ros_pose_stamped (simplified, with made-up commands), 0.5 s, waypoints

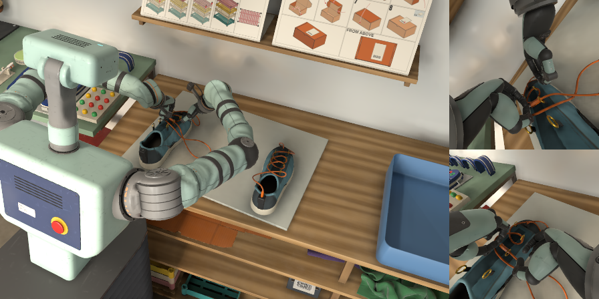R 584 -20 95, -59 49 -65, 81 27 -53, 5, tips 15 27 91, 15 53 92, 6 37 62. L 579 37 99, 5 8 -100, -100 1 -5, 0, tips 15 -32 91, 16 -43 92, 6 -38 53. Base. Camera -445 -618 1123, 66 28 -70, 43 -90 5
right_pose: {position: {x: 0.5835, y: -0.0202, z: 0.0947}, orientation: {x: -0.606, y: -0.676, z: 0.016, w: 0.419}}
right_gripper: {position: 0.0052}
right_thumb: {thumb_x: 0.0151, thumb_y: 0.0268, thumb_z: 0.0907}
right_index: {index_x: 0.0147, index_y: 0.0526, index_z: 0.0922}
right_middle: {middle_x: 0.0055, middle_y: 0.0365, middle_z: 0.0625}
left_pose: {position: {x: 0.5795, y: 0.0368, z: 0.0989}, orientation: {x: -0.702, y: 0.710, z: 0.013, w: 0.046}}
left_gripper: {position: 0.0000}
left_thumb: {thumb_x: 0.0146, thumb_y: -0.0319, thumb_z: 0.0908}
left_index: {index_x: 0.0159, index_y: -0.0427, index_z: 0.0923}
left_middle: {middle_x: 0.0055, middle_y: -0.0378, middle_z: 0.0529}
base: {forward: 0.0000, left: 0.0000, turn_left: 0.000}

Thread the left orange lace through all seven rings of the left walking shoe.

right_pose: {position: {x: 0.5827, y: -0.0105, z: 0.0959}, orientation: {x: -0.624, y: -0.670, z: -0.014, w: 0.401}}
right_gripper: {position: 0.0060}
right_thumb: {thumb_x: 0.0150, thumb_y: 0.0269, thumb_z: 0.0907}
right_index: {index_x: 0.0146, index_y: 0.0525, index_z: 0.0921}
right_middle: {middle_x: 0.0057, middle_y: 0.0372, middle_z: 0.0616}
left_pose: {position: {x: 0.5794, y: 0.0371, z: 0.0986}, orientation: {x: -0.702, y: 0.710, z: 0.014, w: 0.045}}
left_thumb: {thumb_x: 0.0157, thumb_y: -0.0399, thumb_z: 0.0867}
left_index: {index_x: 0.0179, index_y: -0.0348, index_z: 0.0872}
left_middle: {middle_x: 0.0055, middle_y: -0.0378, middle_z: 0.0537}
base: {forward: 0.0000, left: 0.0008, turn_left: 0.000}
